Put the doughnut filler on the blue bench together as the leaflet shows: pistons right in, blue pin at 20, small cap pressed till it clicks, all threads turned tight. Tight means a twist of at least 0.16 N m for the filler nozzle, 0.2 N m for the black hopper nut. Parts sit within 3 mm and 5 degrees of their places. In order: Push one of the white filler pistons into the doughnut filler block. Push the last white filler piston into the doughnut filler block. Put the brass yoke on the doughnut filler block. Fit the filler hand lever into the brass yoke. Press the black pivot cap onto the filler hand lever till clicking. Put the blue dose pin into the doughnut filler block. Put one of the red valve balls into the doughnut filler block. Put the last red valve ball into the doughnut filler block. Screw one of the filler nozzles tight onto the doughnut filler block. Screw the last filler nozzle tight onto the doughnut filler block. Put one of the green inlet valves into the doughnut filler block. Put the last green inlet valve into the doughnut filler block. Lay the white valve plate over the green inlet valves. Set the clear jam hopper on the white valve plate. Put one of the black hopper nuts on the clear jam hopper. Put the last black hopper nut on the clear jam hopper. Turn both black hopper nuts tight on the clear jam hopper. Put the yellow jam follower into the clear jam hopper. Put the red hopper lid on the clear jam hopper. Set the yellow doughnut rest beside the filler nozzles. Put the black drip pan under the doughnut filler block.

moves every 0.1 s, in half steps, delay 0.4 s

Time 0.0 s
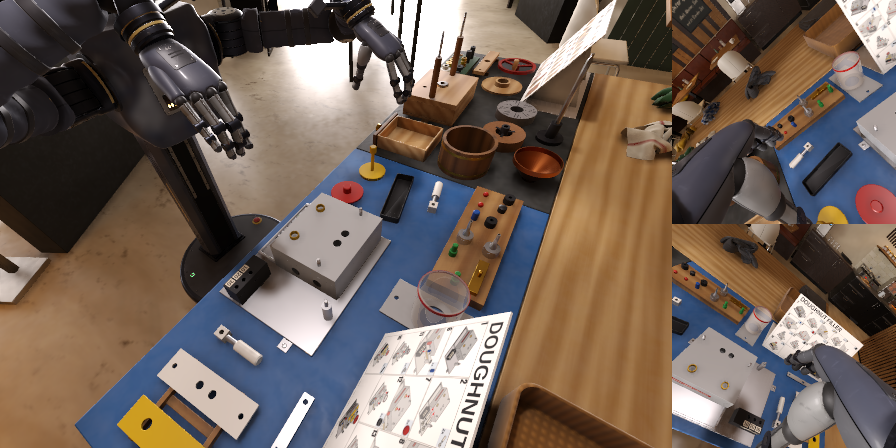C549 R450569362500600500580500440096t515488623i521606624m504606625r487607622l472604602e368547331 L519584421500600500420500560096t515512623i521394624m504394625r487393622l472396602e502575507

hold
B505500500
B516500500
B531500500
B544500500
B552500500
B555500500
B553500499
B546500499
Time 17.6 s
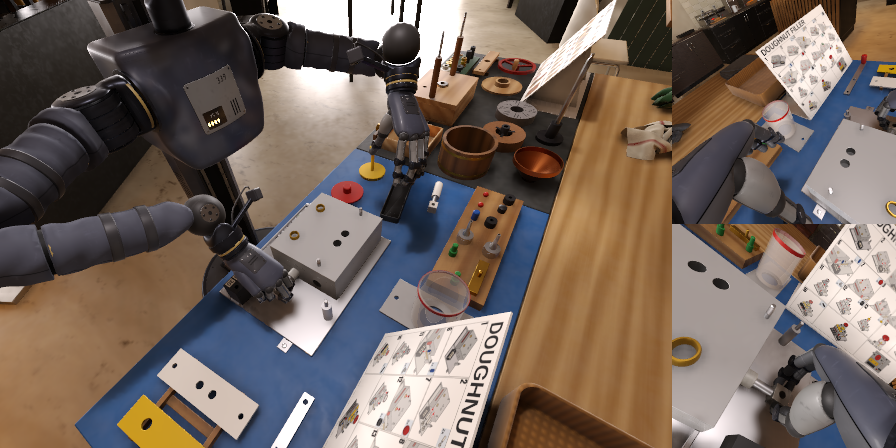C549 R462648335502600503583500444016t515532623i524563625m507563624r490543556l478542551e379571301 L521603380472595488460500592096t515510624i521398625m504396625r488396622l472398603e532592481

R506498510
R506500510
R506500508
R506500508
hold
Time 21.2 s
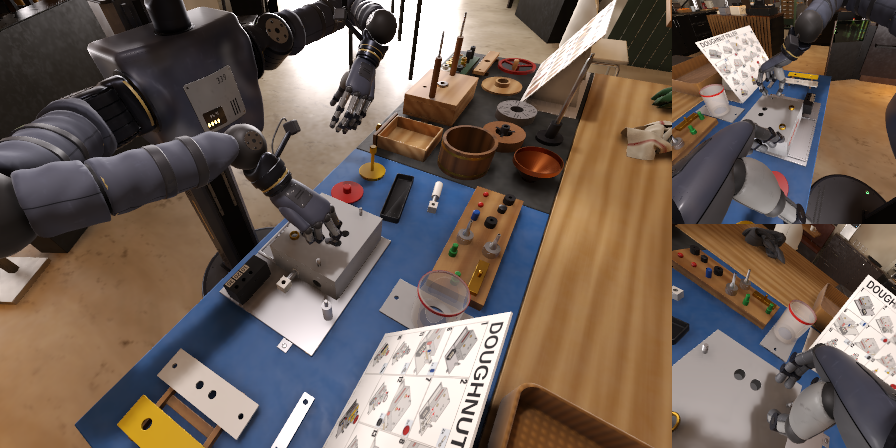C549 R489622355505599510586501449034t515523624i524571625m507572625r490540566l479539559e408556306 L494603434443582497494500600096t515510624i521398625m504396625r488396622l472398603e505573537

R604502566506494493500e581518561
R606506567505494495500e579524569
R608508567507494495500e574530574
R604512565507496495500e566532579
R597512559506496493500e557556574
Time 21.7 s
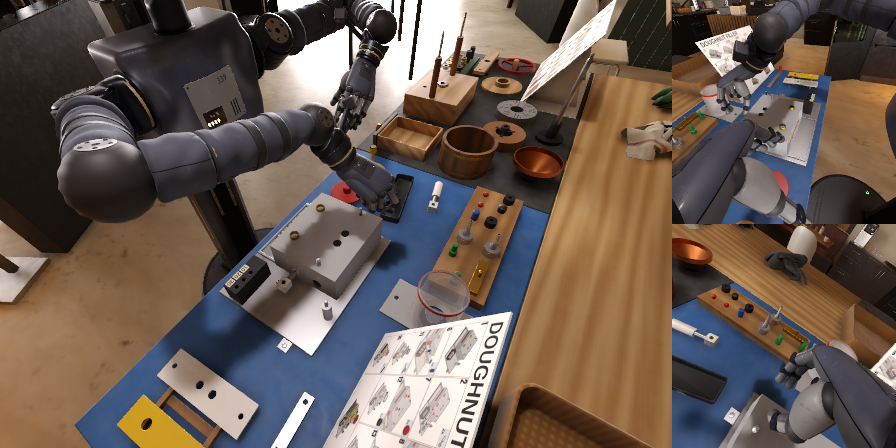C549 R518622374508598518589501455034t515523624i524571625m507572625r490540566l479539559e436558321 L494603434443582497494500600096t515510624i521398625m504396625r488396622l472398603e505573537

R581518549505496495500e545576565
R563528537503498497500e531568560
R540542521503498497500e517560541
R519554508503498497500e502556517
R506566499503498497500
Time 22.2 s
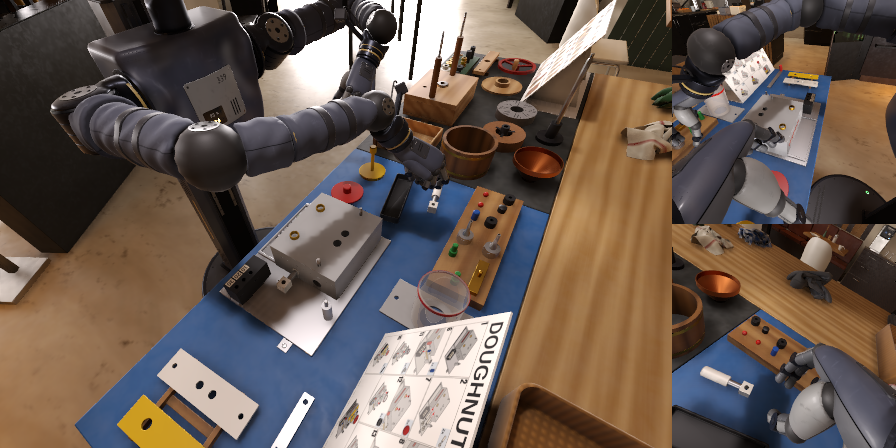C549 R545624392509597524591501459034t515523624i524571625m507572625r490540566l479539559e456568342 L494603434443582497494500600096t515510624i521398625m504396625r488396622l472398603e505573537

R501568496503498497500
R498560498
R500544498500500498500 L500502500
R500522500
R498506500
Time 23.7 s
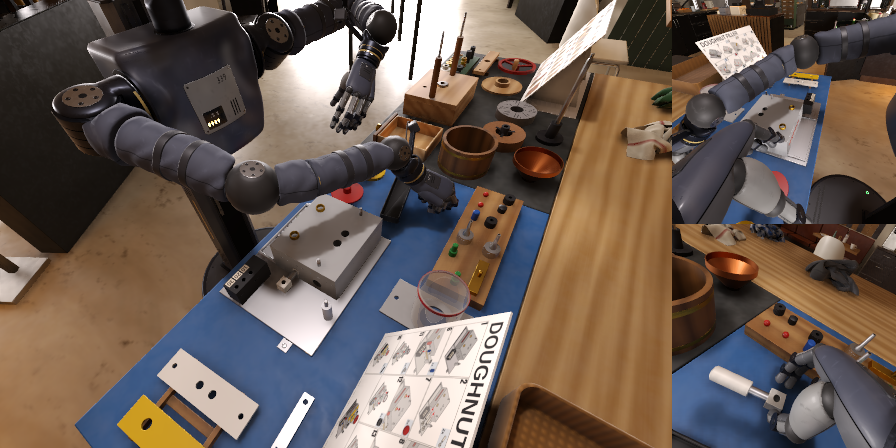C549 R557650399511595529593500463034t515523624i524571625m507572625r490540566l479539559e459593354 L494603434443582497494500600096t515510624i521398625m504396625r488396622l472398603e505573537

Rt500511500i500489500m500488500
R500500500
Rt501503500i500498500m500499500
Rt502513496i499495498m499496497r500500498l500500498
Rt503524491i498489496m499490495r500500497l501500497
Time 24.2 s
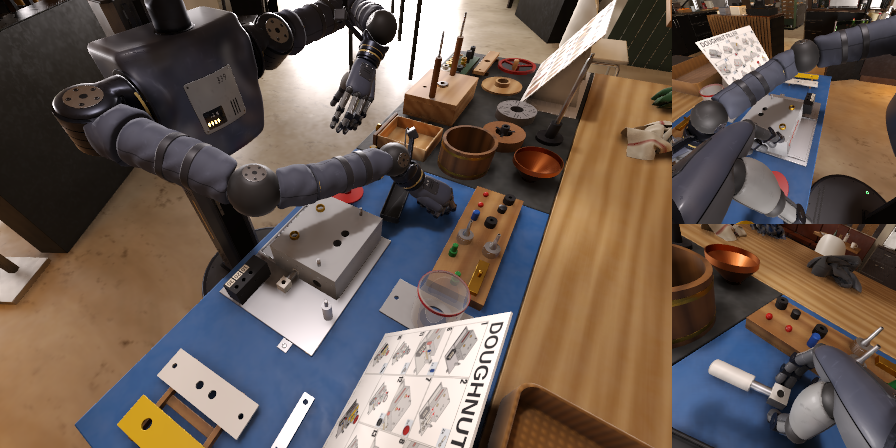C549 R557654399511595529593500463032t515523624i524570625m507571625r490540566l479539559e459595354 L494603434443582497494500600096t515510624i521398625m504396625r488396622l472398603e505573537

Rt503528489i498485495m499487494
R500498498t503527489i498485495m499486494r500500497l501501497
R500494498t503528489i497483494m499485494r500500497
R500484500i497484494l500500498
R500472500t503527489m500486494r500500497l500500498
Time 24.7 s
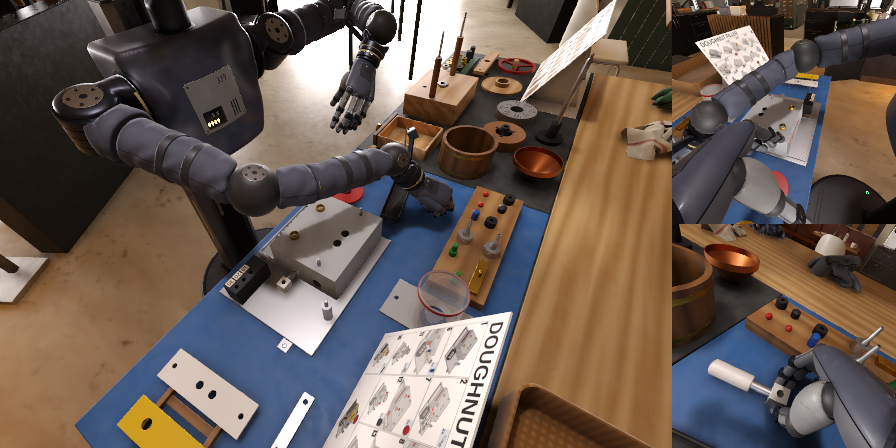C549 R557654399511595529593500463017t515531623i524563625m506564625r490540564l479539558e459595355 L494603434443582497494500600096t515510624i521398625m504396625r488396622l472398603e505573537

R500454500t503526490i498486495m500488495l500500498
R498436500t503524491i498487495m500489495r500501497l500501498
R498418500500502500500t502523492i498488496m500489496
R498408500500504500500t502522492m500490496l500501499
R497412497i499488496r499501499l500501499
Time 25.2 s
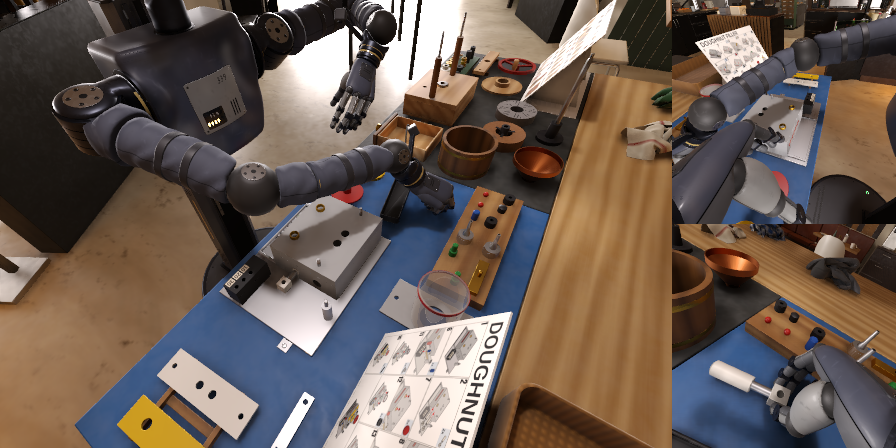C549 R557651399511595529593500463016t515531624i523563625m506562625r491540560l479540554e459593354 L494603434443582497494500600096t515510624i521398625m504396625r488396622l472398603e505573537

R492422492502502500500t502521493e498456483
R476432478502502500500i499489496r499501499e488456464
R457442462500502500500t502520493r500502499
R441454444500504500500
R427462432
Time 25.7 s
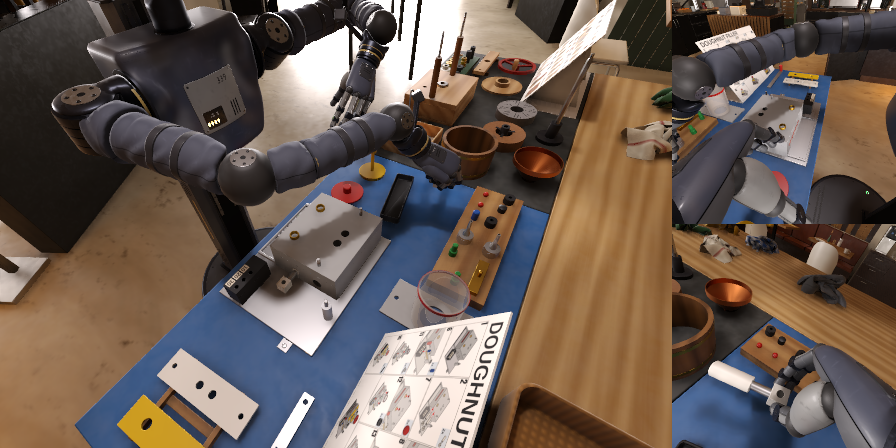C549 R557629399512595528592500461016t515531624i523563625m506563625r490541557l478541552e460583350 L494603434443582497494500600096t515510624i521398625m504396625r488396622l472398603e505573537

R417472422500502502500
R412480417500504502500e421488413
R408486416e410492416
R406492415502504502500e405498423
R405496413502504502500e398502432
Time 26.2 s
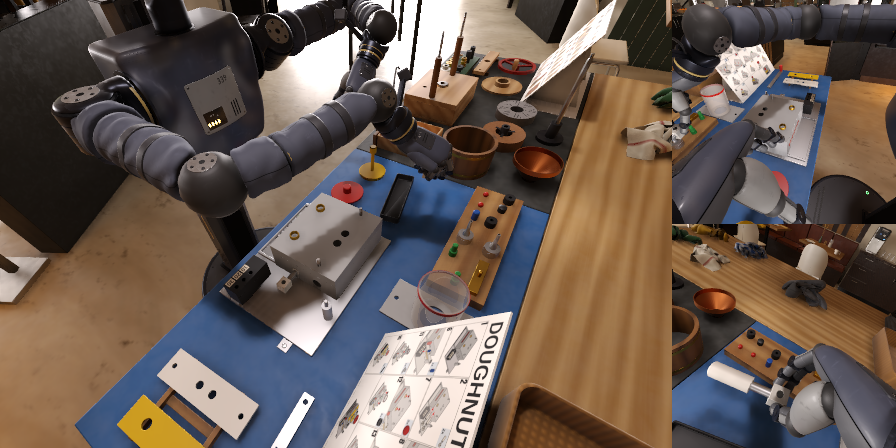C549 R544614387514595528591499458016t515531624i524562625m506563625r490543556l478542551e451575334 L494603434443582497494500600096t515510624i521398625m504396625r488396622l472398603e505573537

R407498413500504502500e393502439
R407502413500504502500e387502448
R407504413502504500500t502521492e379502456
R407506413502504500500
R406508415500504502500
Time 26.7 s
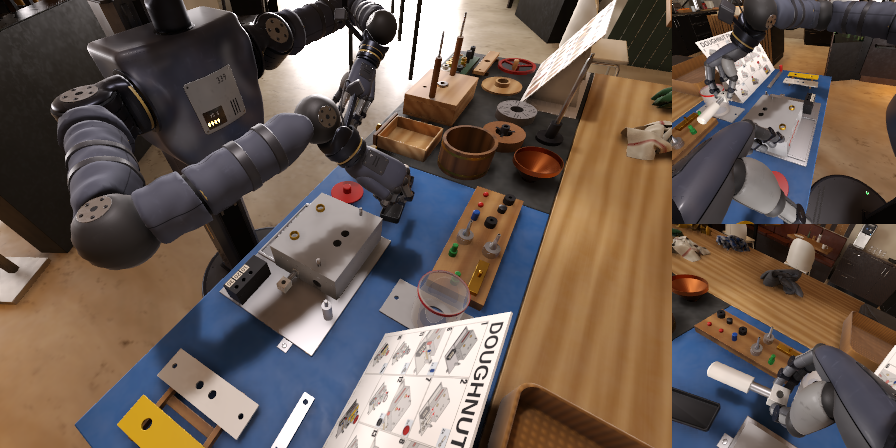C549 R519610364514595528589500455016t515531624i524562625m506563625r490543556l478542551e426573312 L494603434443582497494500600096t515510624i521398625m504396625r488396622l472398603e505573537

R408510416500504502500
R410514416500504502500t502523492i498488496
R414520419500504500500
R419528424
R431536435500502500500
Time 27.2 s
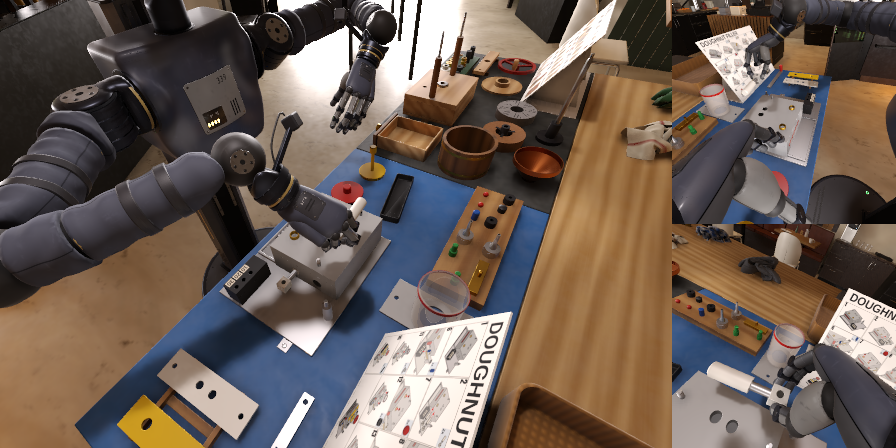C549 R493611340516595527587500451016t514531624i524562625m506563625r490543556l478542551e393575301 L494603434443582497494500600096t515510624i521398625m504396625r488396622l472398603e505573537

R446544449500504502500
R466554468
R482564482502502500500
R492576490500502500500e493510503
R497582495500504500500t503522492i498489496e504510499
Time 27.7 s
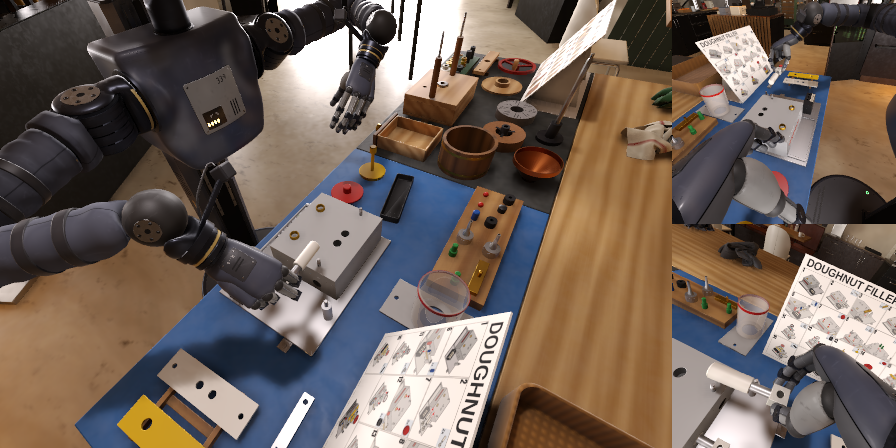C549 R470618318517595526585499448016t514531624i524562625m506563625r490543556l478542551e362577304 L494603434443582497494500600096t515510624i521398625m504396625r488396622l472398603e505573537

R505576505
R509564514500502500500
R509546516
R509528514
R506512510
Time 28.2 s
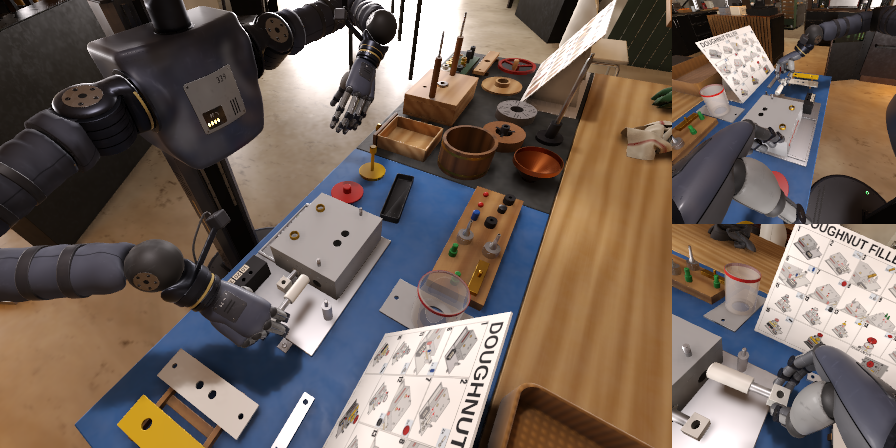C549 R465637313517595526584500446016t514531624i524562625m506563625r490543556l478542551e357580306 L494603434443582497494500600096t515510624i521398625m504396625r488396622l472398603e505573537

hold
R500500500
hold
hold
R500500502504502499500
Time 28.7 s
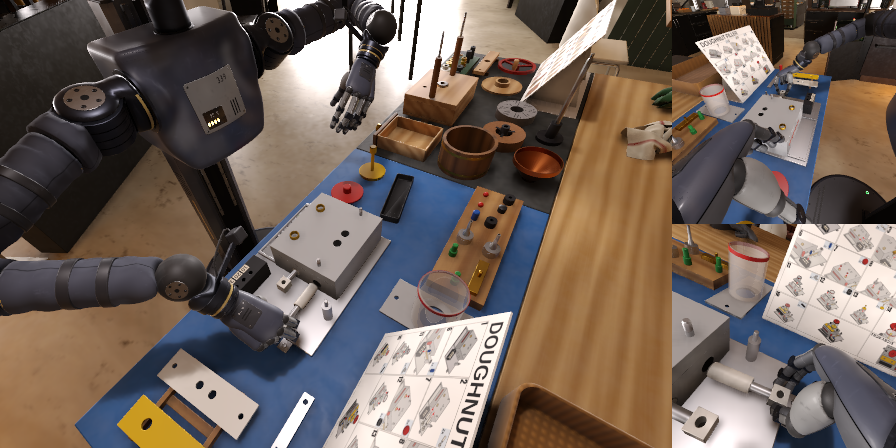C549 R467648316517595526583500445016t514531624i524562625m506563625r490543556l478542551e361584305 L494603434443582497494500600096t515510624i521398625m504396625r488396622l472398603e505573537

R502500502507504497500
R505500505
R506498508
R506498510
R506500510
R504500509
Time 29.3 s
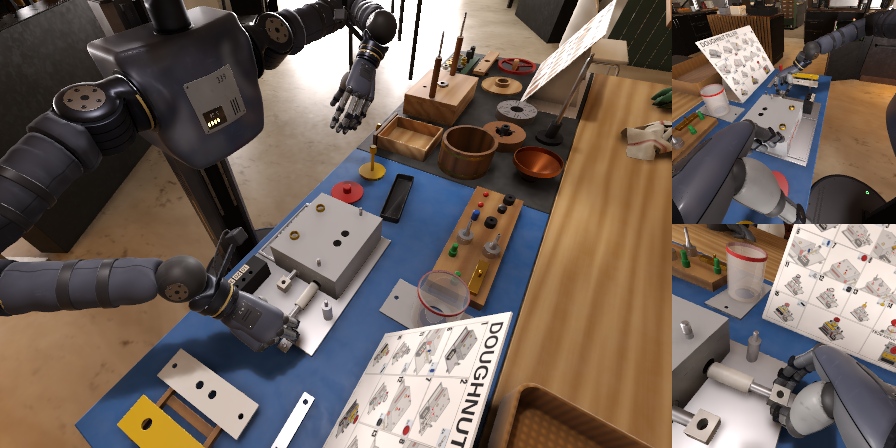C549 R468649317518594528583501444016t514531624i524562625m506563625r490543556l478542551e361584305 L494603434443582497494500600096t515510624i521398625m504396625r488396622l472398603e505573537

R504500509
R506500510
R506500510
R506500510
R506498510
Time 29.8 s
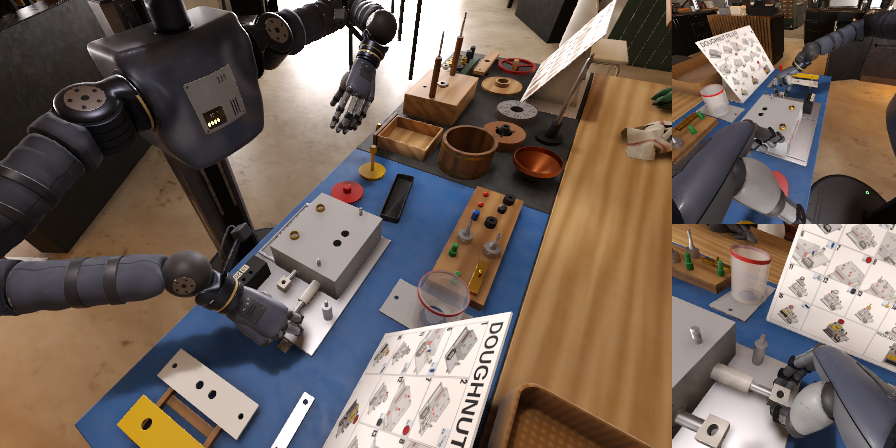C549 R469648319518594528583501444016t514531624i524562625m506563625r490543556l478542551e362585305 L494603434443582497494500600096t515510624i521398625m504396625r488396622l472398603e505573537

R505498507
R505500507
R504500509
R506500510
R506500510
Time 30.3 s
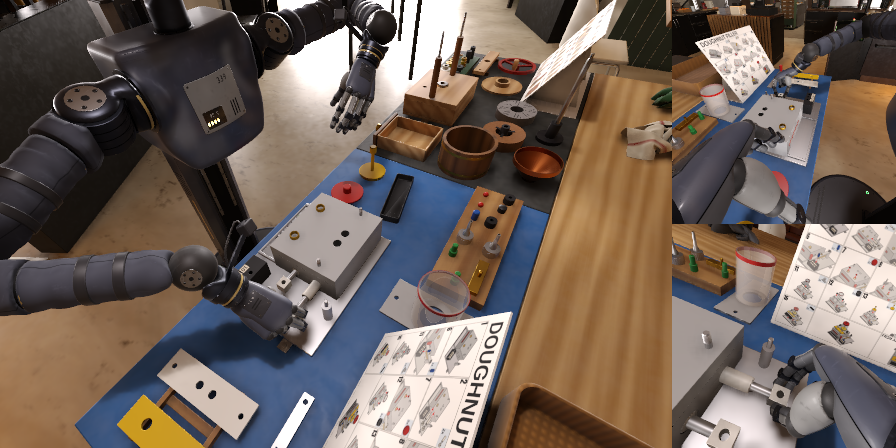C549 R471648322518594528583501444016t514531624i524562625m506563625r490543556l478542551e365586304 L494603434443582497494500600096t515510624i521398625m504396625r488396622l472398603e505573537

R506498510
R506498510
R506500510
R505500507
R506498508
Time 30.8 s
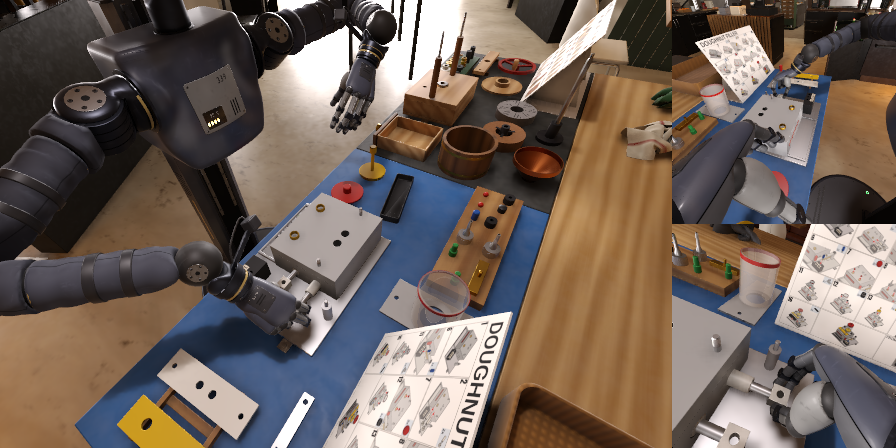C549 R473649324518594528583501443016t514531624i524562625m506563625r490543556l478542551e366587304 L494603434443582497494500600096t515510624i521398625m504396625r488396622l472398603e505573537

R506498510
R506500510
R504500509
R504500509
R506500508
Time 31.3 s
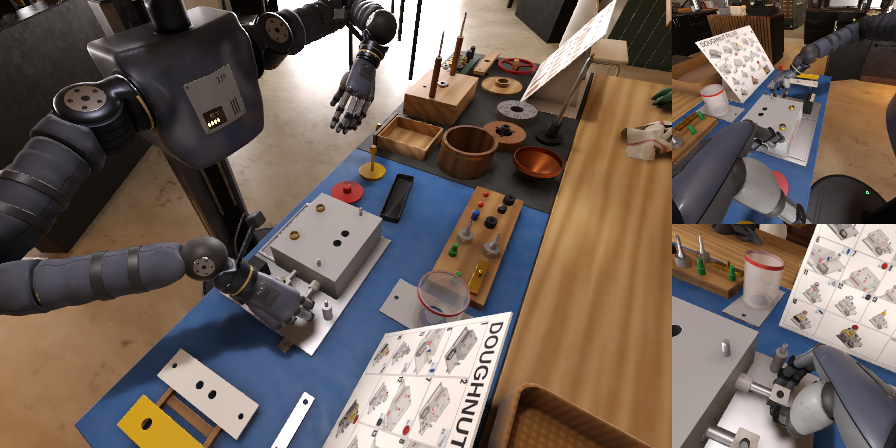C549 R474648327518594528583501444016t514531624i524562625m506563625r490543556l478542551e369588304 L494603434443582497494500600096t515510624i521398625m504396625r488396622l472398603e505573537

R506500508
R506498510
R504498509
R503500505
hold
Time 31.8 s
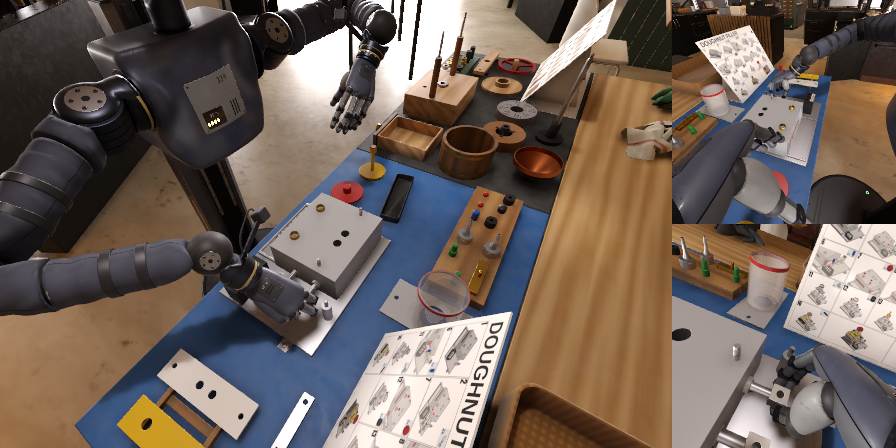C549 R476649329518594528582501443016t514531624i524562625m506563625r490543556l478542551e371589304 L494603434443582497494500600096t515510624i521398625m504396625r488396622l472398603e505573537

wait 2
Lm500501500
Rt504523492 Lt500501500i498498499m500515499r500508501l500501501
Lt500502500i496497499m500545484r500536495l502518506
Lt500502499i495497498m501552464r501556473l506550498
Lt500502499m502539454r503550451l507560471
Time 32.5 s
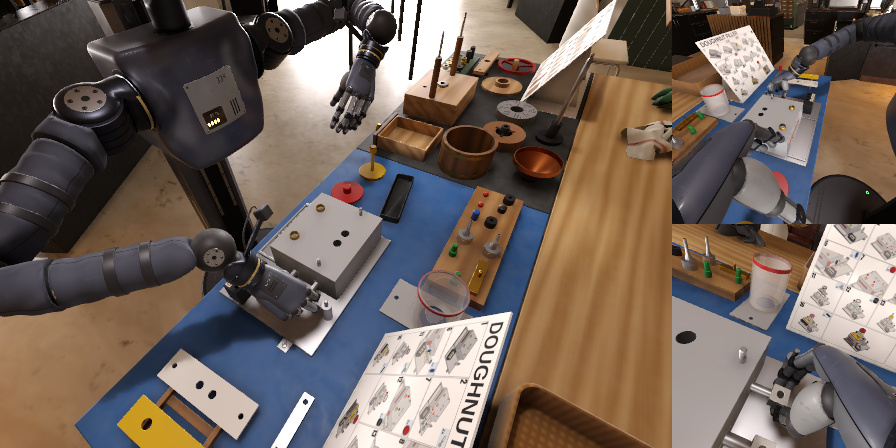C549 R477648330518594528582501443016t514531624i524562625m506563625r490543556l478542551e372589303 L494603434443582497494500600096t515510624i521398625m504396625r488396622l472398603e505573537

Lm502515467r500525454l504538453
Lt500501500i499499500m501504485l501512464
Ll500500483
Lr500499497l501500498
Lr500500498l501500498
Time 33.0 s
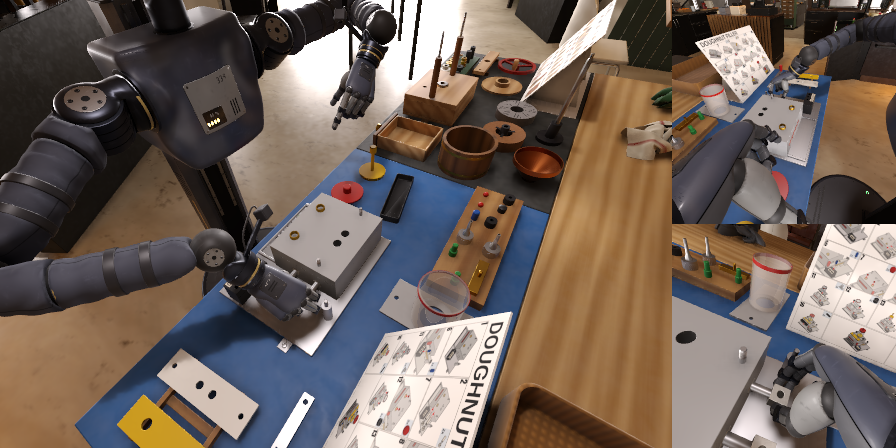C549 R477649330518594528582501443016t514531624i524562625m506563625r490543556l478542551e372589303 L494603434443582497494500600072t515512623i516395624m505455583r489459583l478458588e505573537

R500500502t502512496i499494498m500495498 L505502495t500492502i500508502r500500499l500499498
R498500500t501500500i500499500m500499500 L514506483500496498500t500488502i500511502
Rt500499500i500501500m500501500 L528510467500492498500t500488501i500512501
R498500498t500498500i500503500m500503500 L539514455499488496500t500490500i500511500
Rt500497500i500504500m500504500 L548518441499484494500t500491499i500510499e541552448
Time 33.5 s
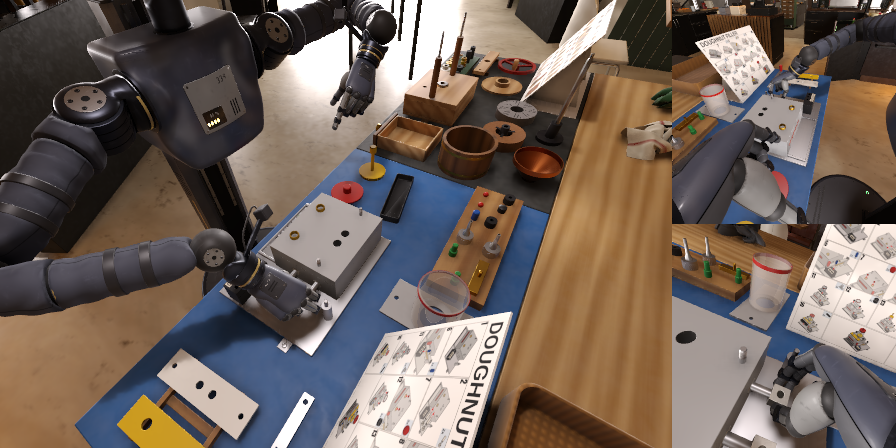C549 R477648330518594528582501443016t514531624i524562625m506563625r490543556l478542551e372589303 L494603434443582497494500600072t515512623i515395624m506456575r490460567l479461562e505573537

Rt500496500i500505500m500505500r500499502l500499501e500492498 L557522427502480492500t500490500i500511500
Rt500496500r500496503l500499504 L566524416502476490500t500489500i500512500
Rr500499505l500499503 L574528410502474490500t500489500i500512500
R500496500r500499503l501499505 L576530407503472488500t500490500i500505500
R502486502r500501505l500500503 L575530404503470486500t500496500i500502500
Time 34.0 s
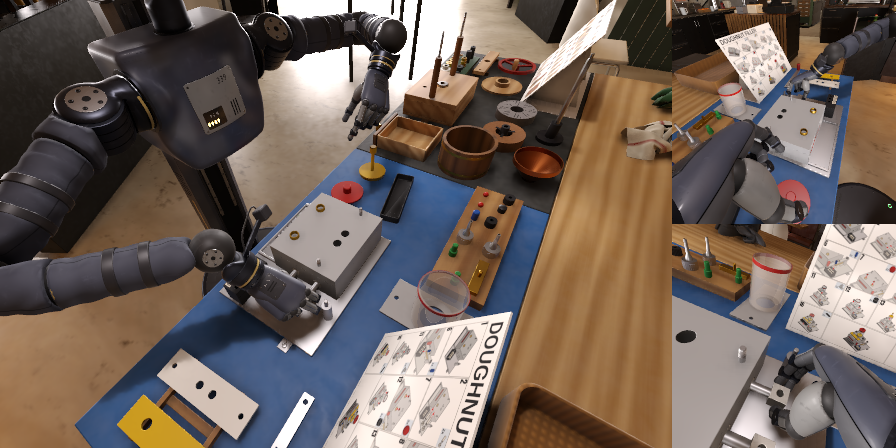C549 R476648330518594528583501444023t514528624i524566625m507566625r490543556l478542551e372589303 L503607424446583492485500599046t515495625i515413625m506456575r490460566l478461560e513585528

R502476502l500500503 L575530404503468488500t500495499i501509499m500500499r500500499l501500499
R500472502 L577530405505468489500t500499500i500503500
R498466500500502500500r500500502 L577530405505468487500t500493499i500506499
R495458495500504500500l501500501 L577528405505468487500t501484497i501514497m500500497r500499497l500500497
R485448484500506500500r500499501 L577530405507470489500t499500500i500498500m500500501r500500501l500501500
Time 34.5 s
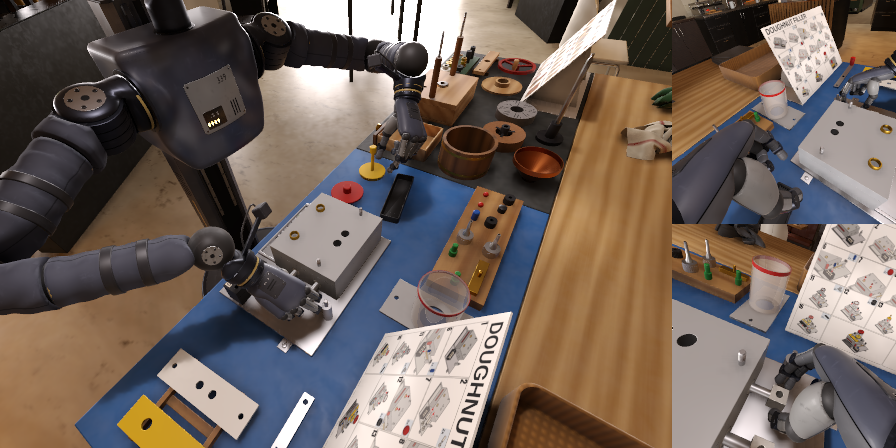C549 R477646330518594528583501444030t514524624i524569625m507569625r490541563l478540557e372588303 L525615395458589482459499591024t515480625i515426625m506457575r490460566l478461560e525598505

R469440473500508502500r500499501l500499501 L575530404507470489500t499505501i499493501
R456432457498510502500l500499501 L575530404506470491500m500500502r500500502l500500502
R444424448498512500500 L574532406506472491500e493484396
R439418443500514500500 L568530415506474491500e486480398
R441420444500514502500 L559526427506478493500
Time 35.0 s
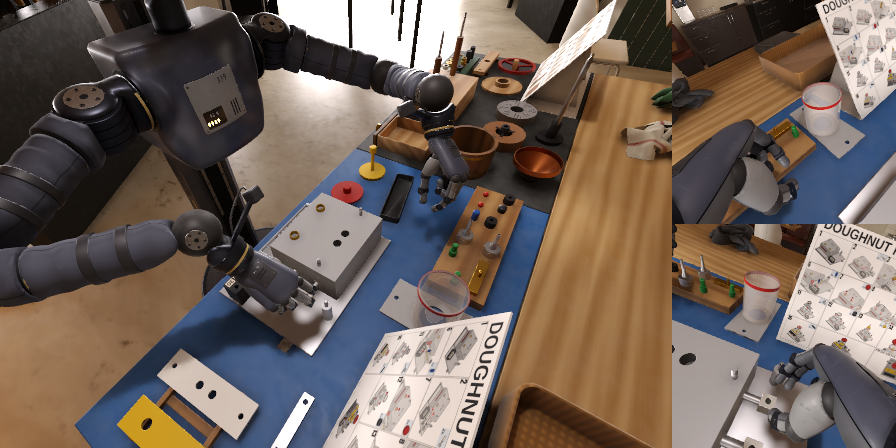C549 R474635328519594527580501440030t514524624i524569625m507569625r490541565l479540559e369584303 L547624369472593477435499576011t515472623i516435624m506457573r490460565l479461558e530602477

R446428449498512502500 L545530445504482493500
R454440457498510502500 L533534462501486494500
R464452467500508502500 L521538480501490496500
R475464476 L510538494
R485478484500502500500 L502530498
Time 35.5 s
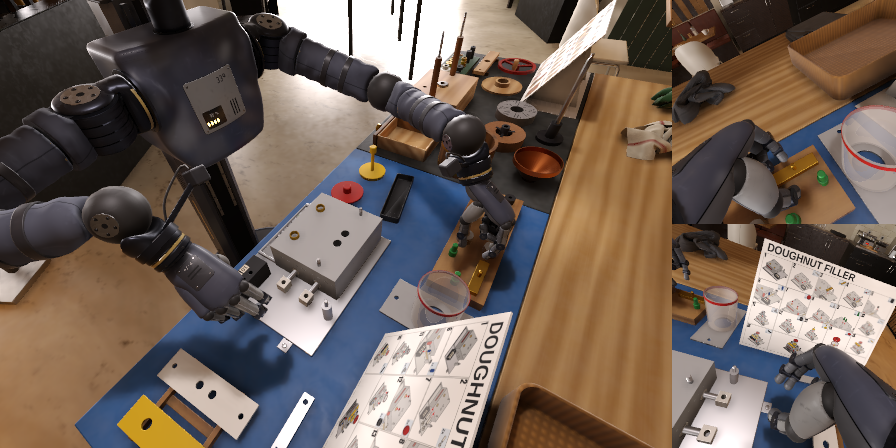C549 R459613313522595523572500431030t514524624i524569625m507569625r490540566l478539560e351575308 L565632345482596478419499559020t514477624i515429625m506457574r490460566l478461560e527598448

hold
hold
R500500500
hold
L502506502
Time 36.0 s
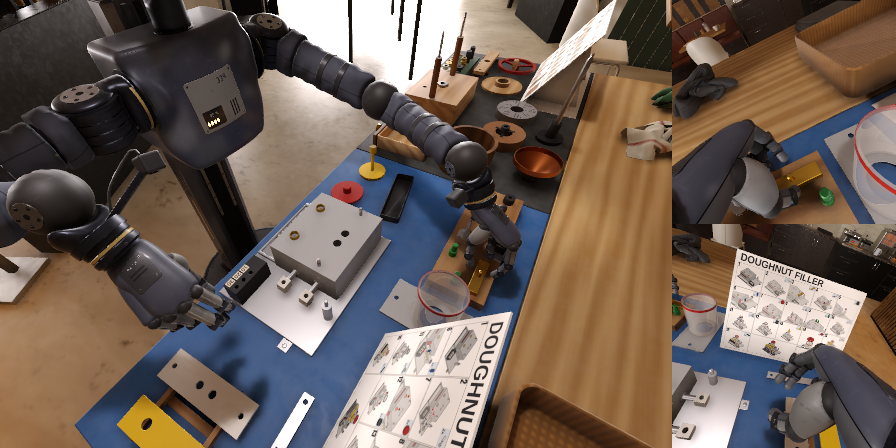C549 R451603306523595521568500427030t514524624i524569625m507569625r490540566l478539560e343573312 L569641341486596478416500555020t514477624i515429625m506457574r490460566l478461560e523599439

L503516503502500500500
L503524503
L502526502
L500524502
L500520500
L500512500
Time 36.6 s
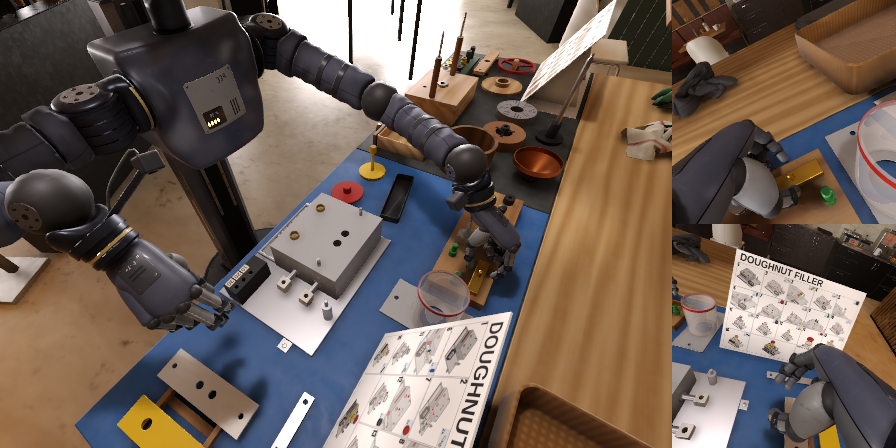C549 R451603306523595521568500427030t514524624i524569625m507569625r490540566l478539560e343573312 L569643342486597479416500555020t514477624i515429625m506457574r490460566l478461560e522600439

L500504500
Lt501491500i500508500
L500502500t500489500i500511500
Lt500496499i500503499
Lt501491497i501507497m500500498r500500498l501500498
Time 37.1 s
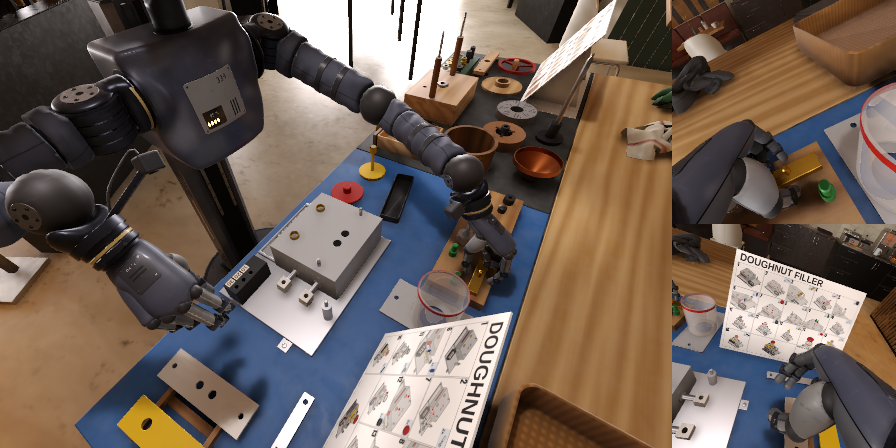C549 R451603306523595521568500427030t514524624i524569625m507569625r490540566l478539560e343573312 L569648342486597479416499555020t514477624i515429625m506457574r490460566l478461560e521602439

Lt502483495i503514495m500500497r500500497
Lt502486496i502512497m500500497r500500497l501500497
L500498500t501493498i501506499m500500497r500500497
L500496500m500500497r500500497l501500497
L500492500m500500497r500500497
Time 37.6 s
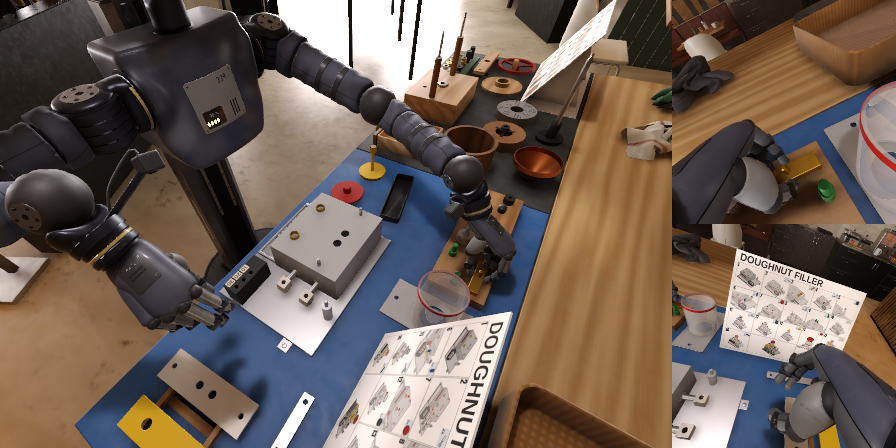C549 R451603306523595521568500427030t514524624i524569625m507569625r490540566l478539560e343573312 L569649342486597479416499555008t515469624i515436624m506457573r490460565l479461559e521602439

L500486500t500492498i500507498m500500497r500500497l500500498
L500478500t501491498i501509498m500500497r500499497l500500498
L500474500t501489497i501511497m500500497l500499498
L500466500500502500500t501487496i502513496m500500497r500499498l500499498
L500460500500504500500t501485495i502515495r500499498
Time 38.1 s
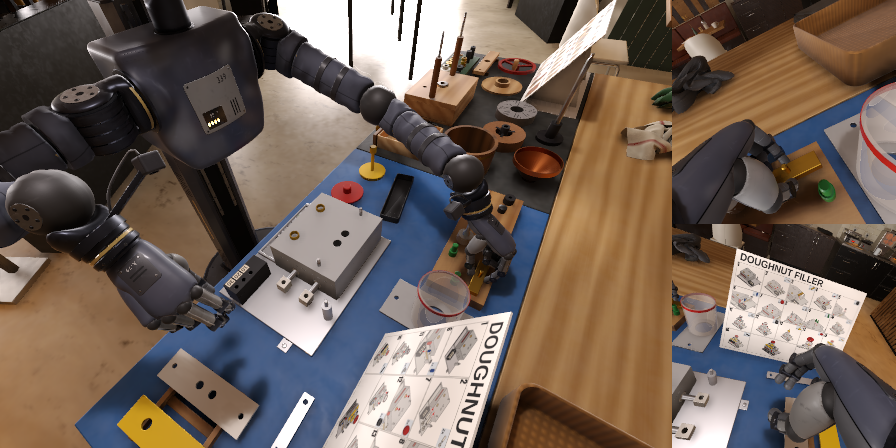C549 R451603306523595522568500427030t514524624i524569625m507569625r490540566l478539560e343573312 L569648342486597479416499555008t515469624i516436625m506456568r490460561l479461555e521602439

L500448502500510500500t502483494i503517494m500499498l500499499
L500432502500516500500t502481494i503518493r500499499l500499499e514464503
L498422500500520500500m500499499r499499499l500499499
L494424499500524500500r499499499
L474436498500526500500r500499499
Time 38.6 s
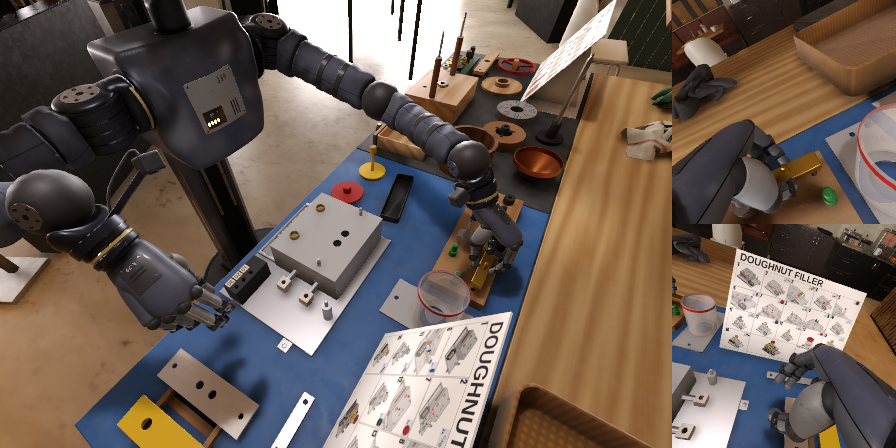C549 R451603306523595522568500427030t514524624i524569625m507569625r490540566l478539560e343573312 L569640342485597479418499557007t515468624i515437625m507456564r490459557l479460552e523599439

L449450497500526500500
L427464496500528500500
L409474494500532500500
L397482493500538500500
L389486491500542502500e499510504
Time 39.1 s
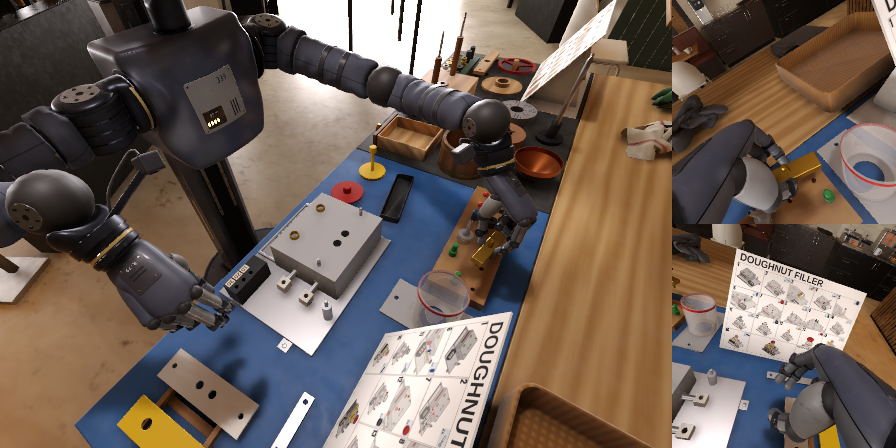C549 R451603306523595522568500427030t514524624i524569625m507569625r490540566l478539560e343573312 L567622342482597482430500571007t515468624i515437625m507455563r490458556l478458551e525590439

L381490490500544502500e497508497
L375494490500546500500e492512488
L369498489500550502500e486514478
L369500489502550502500e482512471
L369500489502548502500e479510467
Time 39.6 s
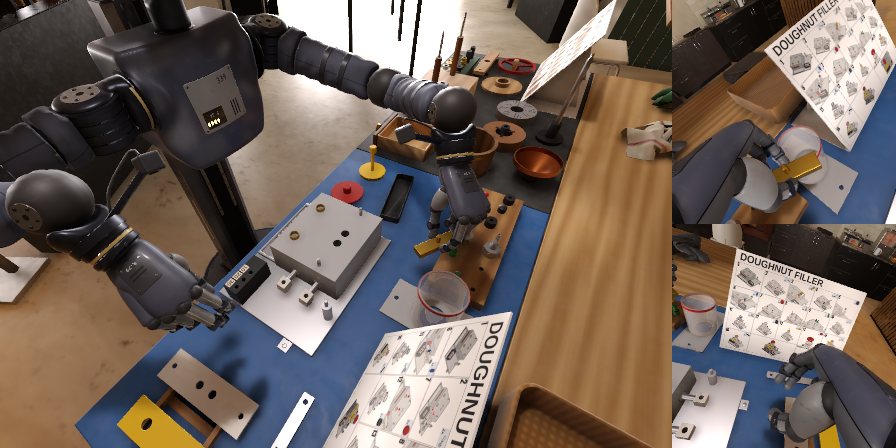C549 R451603306523595522568500427030t514524624i524569625m507569625r490540566l478539560e343573312 L538615340477597490460500592007t515468624i515437625m507455563r490457556l478458551e526593442

L369504491500548500500
L373506490500546500500
L381510492500542502500
L397516493500536502500
L417520494500530500500
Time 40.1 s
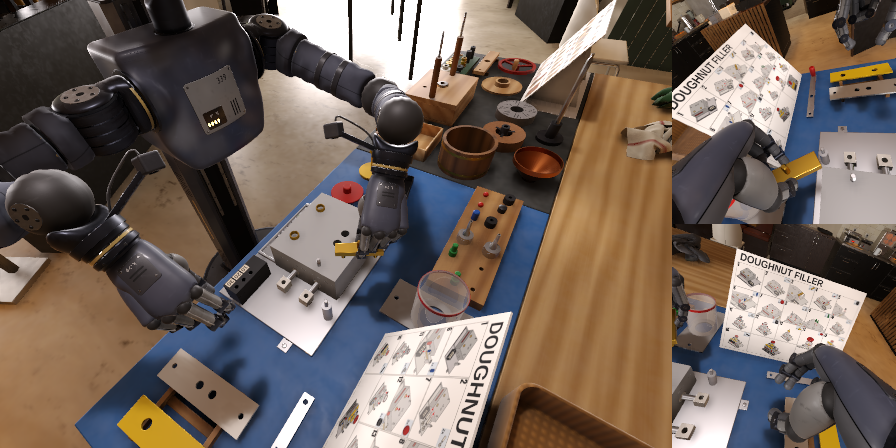C549 R451603306523595522568500427030t514524624i524569625m507569625r490540566l478539560e343573312 L502615337475597502506500600007t515468624i515437625m507455563r490457556l478458551e522596436

L442530495500524500500
L468544497500520502500
L488556499500520502500
L496562499500520500500
L500558500500514500500
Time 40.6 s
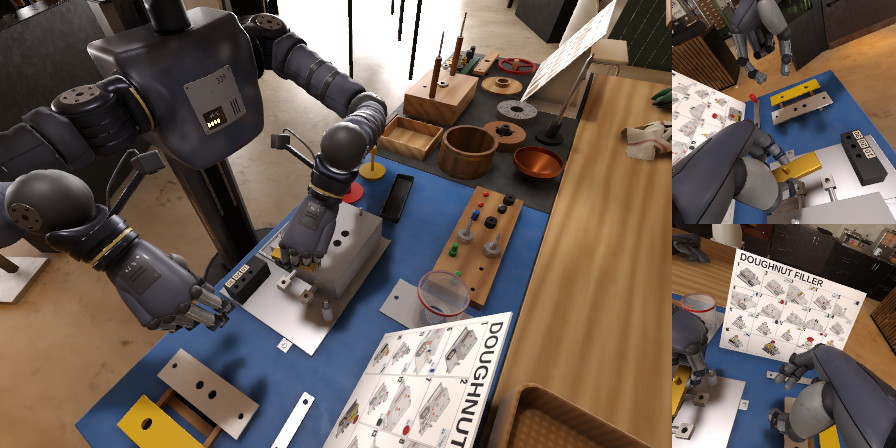C549 R451603306523595521568500427030t514524624i524569625m507569625r490540566l478539560e343573312 L474620335477597510540500592007t515468624i515437625m507455563r490457556l478458551e514599425

L500544500
L500526500500502500500
hold
L500500502
Lt503481493
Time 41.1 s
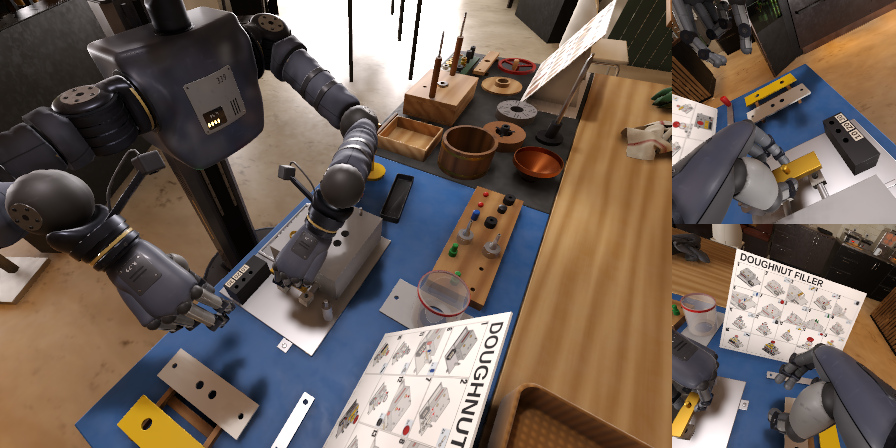C549 R451603305523595521568500427030t514524624i524569625m507569625r490540566l478539560e343573312 L471636335478597514554500584007t515468624i515437625m507455563r490457556l478458551e509606423

hold
hold
L502502502502498500500
L503504503
L502508502500498500500
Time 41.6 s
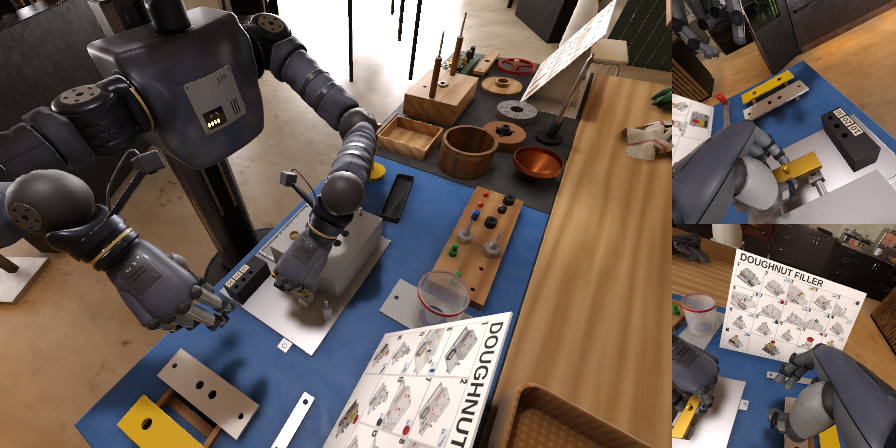C549 R451603306523595522568500427030t514524624i524569625m507569625r490540566l478539560e343573312 L471638335478597514555500583007t515468624i515437625m507455563r490457556l478458551e508608423

L500508502
L500510500
L500510500
L500508500
L500508500
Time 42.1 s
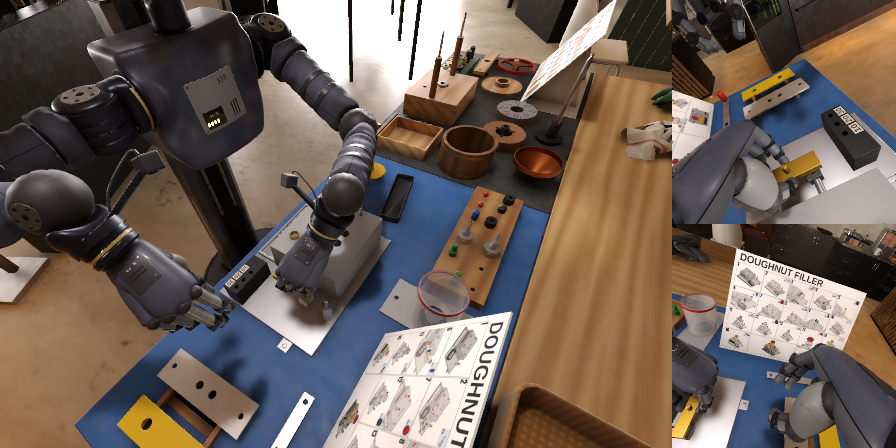C549 R451603306523595522568500427030t514524624i524569625m507569625r490540566l478539560e343573312 L471640335478596515554499584007t515468624i515437625m507455563r490457556l478458551e508609424

L500508500e502498502
L502506500e502498500
L504502499e502498500
L502500500
L495500503
